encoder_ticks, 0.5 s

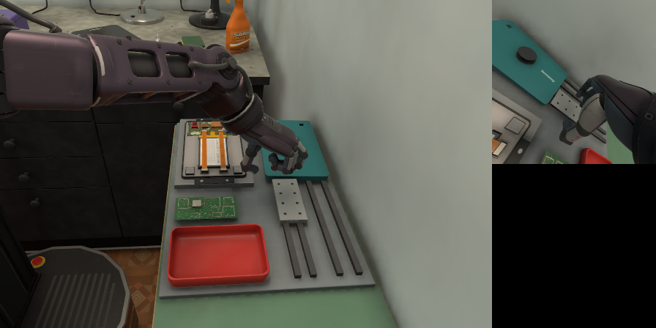R joints 100 41 -115 87 62 -50 63, 625 -194 943, 3 -3 -100, 100 -4 3, 31, tips 13 9 93, 13 68 92, 5 37 62, -8 34 56, -18 32 50. Torso joints 652. Base. Camera 520 -646 1317, 10 78 -61, 99 -9 5
3184,2515,741,3035,2751,1481,2769,31,13,9,93,13,68,92,5,37,62,-8,34,56,-18,32,50,652,0,0,2048

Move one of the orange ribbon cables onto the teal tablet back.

3188,2420,762,3201,2662,1347,3001,9,15,24,90,15,55,92,5,37,62,-8,33,55,-18,32,51,651,0,0,2048
